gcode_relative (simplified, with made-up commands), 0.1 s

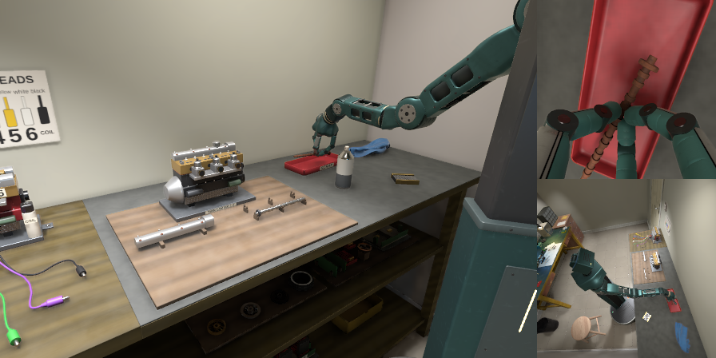R 502 472 60, 20 16 -97, -75 -61 -26, 4, tips 0 -15 153, 6 3 150, -7 4 150. Base. Camera -764 359 443, 90 23 -37, 25 -97 2

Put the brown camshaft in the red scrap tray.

G91 G1 X1.2 Y-1.5 Z-7.4 A0.0 B0.0 C0.0 S0.0
